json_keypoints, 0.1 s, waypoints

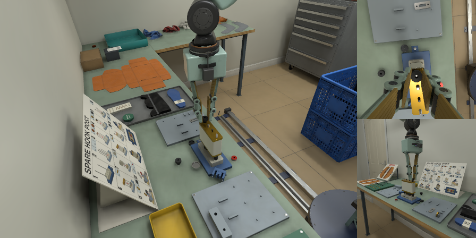R 722 -387 173, 0 0 -100, -97 24 0, 22. Base. Camera 998 182 647, -23 -76 -61, -93 35 -8
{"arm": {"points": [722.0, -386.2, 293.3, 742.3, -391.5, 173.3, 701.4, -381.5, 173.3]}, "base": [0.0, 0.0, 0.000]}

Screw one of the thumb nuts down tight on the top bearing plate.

{"arm": {"points": [722.1, -386.7, 293.8, 728.1, -394.8, 173.8, 715.5, -378.9, 173.9]}, "base": [0.0, -0.2, 0.000]}
